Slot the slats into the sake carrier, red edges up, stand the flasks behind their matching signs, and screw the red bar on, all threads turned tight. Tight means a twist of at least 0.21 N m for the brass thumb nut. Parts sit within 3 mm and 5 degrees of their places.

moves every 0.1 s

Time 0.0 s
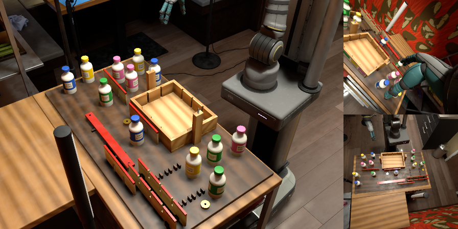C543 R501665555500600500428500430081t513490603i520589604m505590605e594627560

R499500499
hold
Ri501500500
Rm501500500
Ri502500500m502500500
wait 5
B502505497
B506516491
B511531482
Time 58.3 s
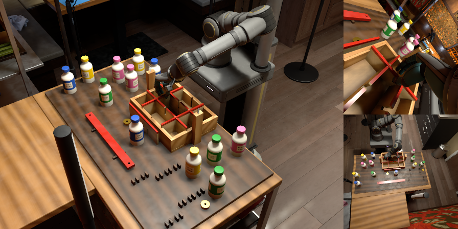C543 R492721511500600502429499571016t512525605i520554605m506554605e577657535

R488487487498477498500t500501500i500498500m500498500
R487493485498474498500m500499500
R487496485498472498500
R486498484498472498500
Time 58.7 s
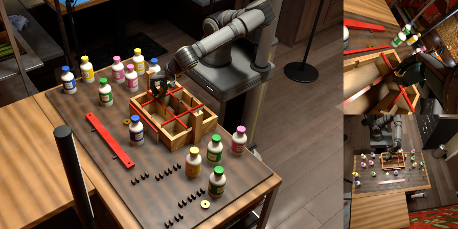C543 R488718507502600500414502551014t513526605i520552605m506552605e575652538

R486499484499472498500
R486499484499472498500
R486499484499472498500
R486499484499472497500
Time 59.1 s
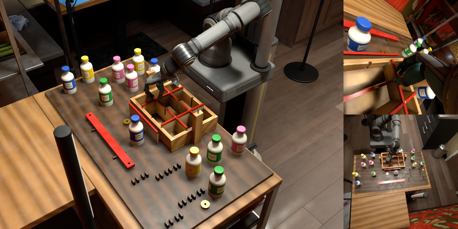C543 R485717502504600501403504524014t513526605i520552605m506553605e570646541

R486499484499473497500
R486500484499473497500
R486501484499472497500
R486502484499472497500
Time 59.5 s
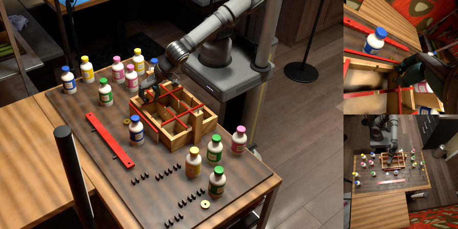C543 R481717497507600502400507495014t513526605i520552605m506553605e562640543

R486502483499472497500
R486503483500472497500
R486503484500472497500
R486504484500473497500
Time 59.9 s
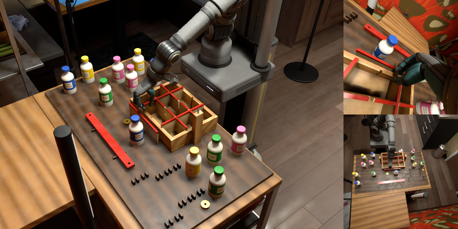C543 R477719492510599505406511467014t513526605i520552605m506553605e552636546

R487505485500474498500
R489506487500478498500
R492508491500484499500
R495506495500490499500
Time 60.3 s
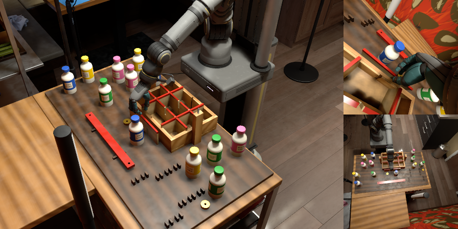C543 R474720488511599508417513445014t513526605i520552605m506553605e542636546

R497504498
hold
hold
hold
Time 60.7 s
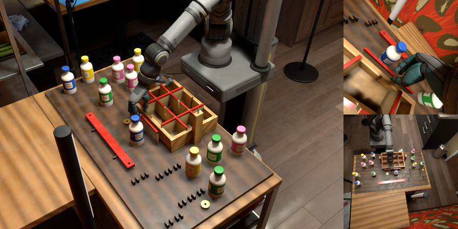C543 R473722487511599508420513441014t513526605i520552605m506553605e541636546

hold
R499502500
R499505500500500499500
R498508499
R497509498
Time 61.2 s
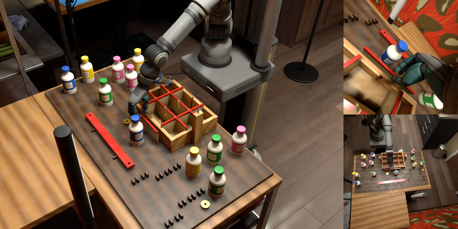C543 R473723487511599508420514441014t513526605i520552605m506553605e540636546

R496510498
R496509498
R496509499
R497508499
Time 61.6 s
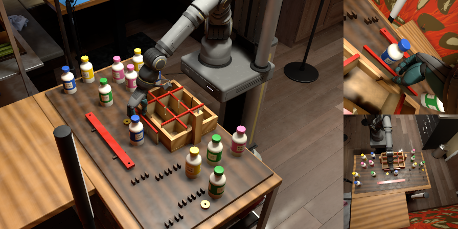C543 R472726486511599508420514441014t513526605i520552605m506553605e539638544

R497507499
R498505499
hold
hold
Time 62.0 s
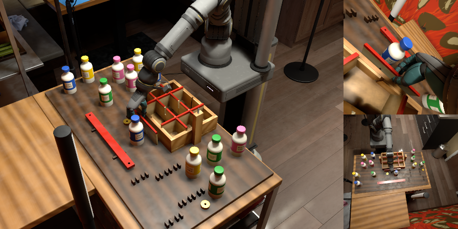C543 R471728486511599508420514441014t513526605i520552605m506553605e538639543

R499500500
Rt500503500i500497500m500498500
Rt500506500i500495500m500495500
Ri500495500
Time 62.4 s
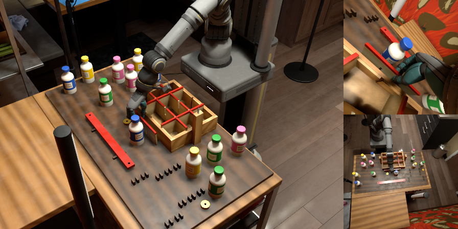C543 R471728486511599508420514441007t513529605i520549605m506550605e538639543

Rt500506500i500495500m500495500
Rt500506500i500495500m500495500
Rt500501500i499500500m500497500
Rt501506498i499498499m500499499
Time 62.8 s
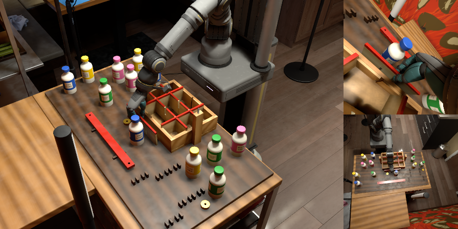C543 R471728486511599508420514441004t512530606i520547606m506546606e538639543

Rt501508496i499497498m499499498
Rt501509497i499495499m499497499
Rm500496499
hold
